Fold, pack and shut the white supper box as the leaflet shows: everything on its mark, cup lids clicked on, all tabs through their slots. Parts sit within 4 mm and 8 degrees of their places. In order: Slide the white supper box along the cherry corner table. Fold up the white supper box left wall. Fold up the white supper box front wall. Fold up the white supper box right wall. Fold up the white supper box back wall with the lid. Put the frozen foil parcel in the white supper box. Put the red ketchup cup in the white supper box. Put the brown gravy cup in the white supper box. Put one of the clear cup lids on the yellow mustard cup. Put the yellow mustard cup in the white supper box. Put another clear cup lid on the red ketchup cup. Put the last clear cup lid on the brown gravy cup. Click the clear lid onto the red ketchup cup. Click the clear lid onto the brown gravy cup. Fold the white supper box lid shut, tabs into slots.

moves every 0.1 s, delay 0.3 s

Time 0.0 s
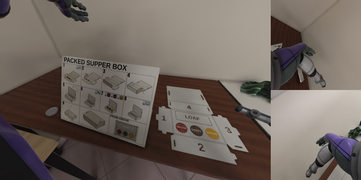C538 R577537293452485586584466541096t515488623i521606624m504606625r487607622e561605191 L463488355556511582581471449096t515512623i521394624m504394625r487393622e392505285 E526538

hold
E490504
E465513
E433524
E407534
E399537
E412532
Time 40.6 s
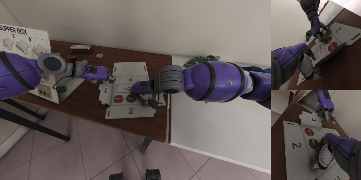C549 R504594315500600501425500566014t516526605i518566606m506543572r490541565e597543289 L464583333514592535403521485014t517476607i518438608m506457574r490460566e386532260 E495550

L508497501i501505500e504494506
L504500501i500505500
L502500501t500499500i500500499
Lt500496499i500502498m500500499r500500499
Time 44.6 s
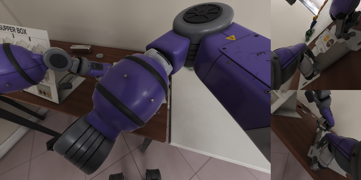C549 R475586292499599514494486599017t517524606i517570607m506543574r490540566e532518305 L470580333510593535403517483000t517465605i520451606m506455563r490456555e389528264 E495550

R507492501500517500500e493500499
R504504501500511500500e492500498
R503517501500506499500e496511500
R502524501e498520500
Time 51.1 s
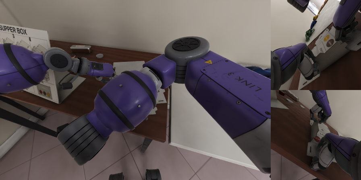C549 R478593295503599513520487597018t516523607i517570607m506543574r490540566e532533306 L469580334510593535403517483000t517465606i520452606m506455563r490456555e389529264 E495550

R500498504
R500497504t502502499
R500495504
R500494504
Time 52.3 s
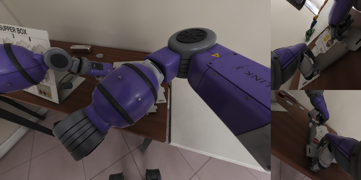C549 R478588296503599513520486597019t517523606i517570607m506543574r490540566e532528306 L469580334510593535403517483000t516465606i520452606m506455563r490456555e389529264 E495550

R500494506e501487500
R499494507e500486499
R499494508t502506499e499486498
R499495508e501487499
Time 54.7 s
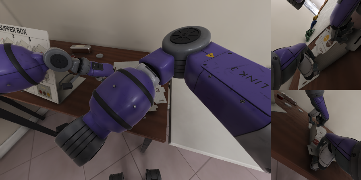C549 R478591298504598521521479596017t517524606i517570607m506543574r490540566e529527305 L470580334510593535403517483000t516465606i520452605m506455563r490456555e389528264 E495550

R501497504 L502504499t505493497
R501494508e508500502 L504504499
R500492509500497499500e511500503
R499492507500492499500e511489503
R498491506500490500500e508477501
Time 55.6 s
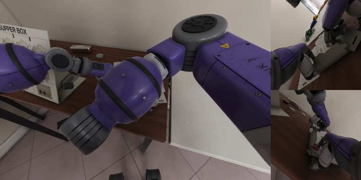C549 R478586302502598521508479597018t517524606i517570607m506543574r490540566e534520306 L471580334510593535403517483000t516466606i520452605m506455563r490456555e389528265 E495550

R499492509499491500500
R498493511500494500500
R498493513t500502499
R499495512
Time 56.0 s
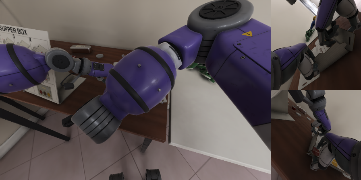C549 R477583306499598521493479598018t517523607i517570607m506543574r490540566e541516306 L471580334510593535403517483000t517466606i520452605m506455563r490456555e389528265 E495550

R500497511
R499499508t500503499
R499499505t499503499
R499500504
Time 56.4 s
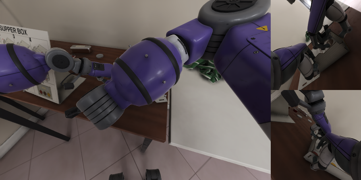C549 R476581311498598521491479597018t517523607i517570607m506543574r490540566e544515306 L471580334510593535403517483000t517466607i520452605m506455563r490456555e389528265 E495550

R500500505
R500500504t501504498
Rt501505498
R500499499e500496500
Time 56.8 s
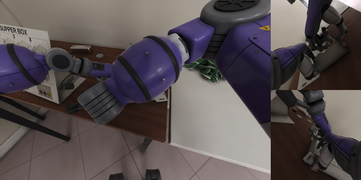C549 R476581312498598521491479597019t516523607i517570607m506543574r490540566e545515306 L471581334510593535403517483000t517466607i520452605m506455563r490456555e389528265 E495550

R500499496e499496500
R500499493t501505498e497497500
R500499492
Rt501499500 Li503511492
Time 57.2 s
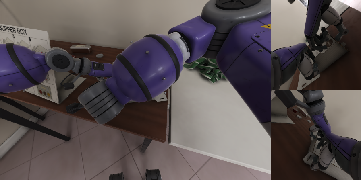C549 R476580311498598521491479597016t516525606i517570607m506543574r490540566e545513306 L471580334510593535403517483000t517466607i520452605m506455563r490456555e389528265 E495550

R500500498t500497501
hold
hold
hold
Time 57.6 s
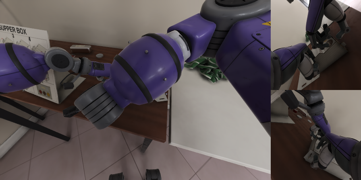C549 R476579309498598521491479597015t517526605i517570607m506543574r490540566e544513306 L471580334510593535403517483000t517466607i520452605m506455563r490456555e389528265 E495550

R502488500500498500500
R505474501500497500500
R510462504500495500500
R514455507500494500500e534471491
R518452509499494499500e540471488
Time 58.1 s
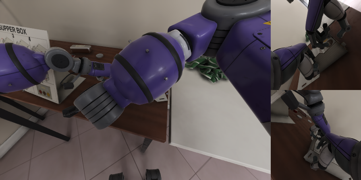C549 R477576309498598521489479597017t517525606i517570607m506543574r490540566e547510305 L471580334510593535403517483000t517466607i520452605m506455563r490456555e389528265 E495550

R520451511499493499500e545475485
R521453512500492500500e543481482
R522458512500491500500e544489482
R523474512499488499500e544502484
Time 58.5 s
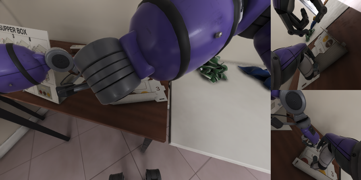C549 R484556313496598520481480596017t517525606i517570607m506543574r490540566e564498301 L471580334510593535403517483000t517466607i520452605m506455563r490456555e389528265 E495550

R523492513499484499500e543513485
R521506513500482500500e543520485
R520515512500482500500
R519519511499482499500
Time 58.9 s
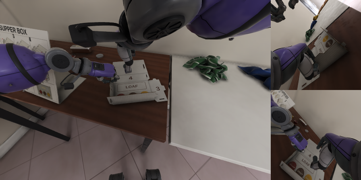C549 R493542318494598519465480591017t517525606i517570607m506543574r490540566e583498294 L471580334510593535403517483000t517466607i520452605m506455563r490456555e389528265 E495550

R519520511499482499500
R519520511500481500500 Lt504492496
R520520511500481499500
R520520511499481499500
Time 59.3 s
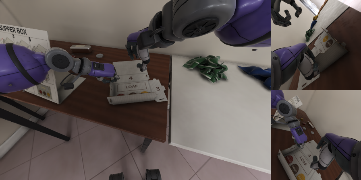C549 R502548323490598516441482578017t517525606i517570607m506543574r490540566e598508287 L471580334510593535403517483000t517466607i520452605m506455563r490456555e389528265 E495550

R518519511499482499500
R518519511500482500500
R519519511500481500500
R519519511500481499500 Li502510492
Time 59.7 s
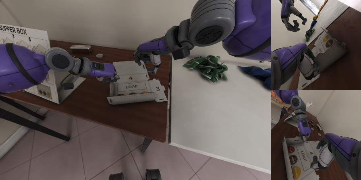C549 R510556327487599511421483559017t517525606i517570607m506543574r490540566e606516281 L471580334510593535403517483000t517466607i520452605m506455563r490456555e389528265 E495550

R519519511500482499500
R519519511499481499500
R518519511499481499500e496510505
R518520511500481499500
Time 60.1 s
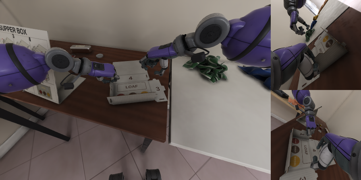C549 R518565332485599507408484535017t517525606i517570607m506543574r490540566e609523280 L471580334510593535403517483000t517466607i520452605m506455563r490456555e389528265 E495550

R518520511500481499500
R518522511500482499500
R517523510500483499500
R511525507500488499500
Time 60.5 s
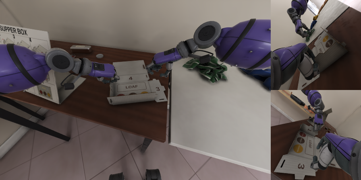C549 R526574337485599502401485508017t517525606i517570607m506543574r490540566e606529283 L471581334510593535403517483000t517466607i520452605m506455563r490456555e389529265 E495550

R504524503500495499500
R501516501
R501506500
hold
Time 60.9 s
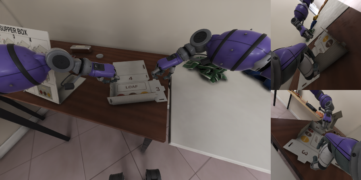C549 R532584340485599498402485487017t517525606i517570607m506543574r490540566e602534287 L471581334510593535403517483000t517466607i520452605m506455563r490456555e389528265 E495550

hold
hold
R500510500
R500520500e498505502
